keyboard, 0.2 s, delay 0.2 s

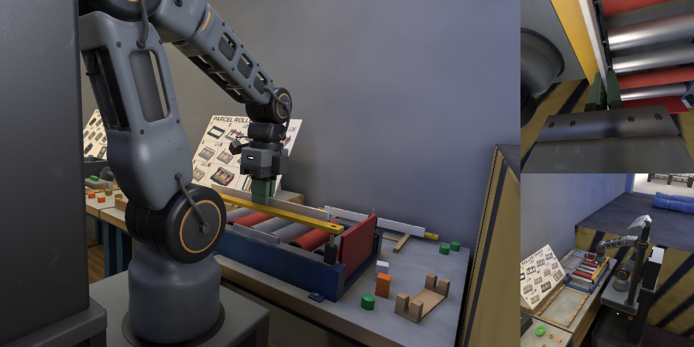R 14 155 617, -1 100 0, 60 0 80, 6. Base. Camera 299, 1 17 99, 100 -6 0

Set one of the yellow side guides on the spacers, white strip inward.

> f6 x6
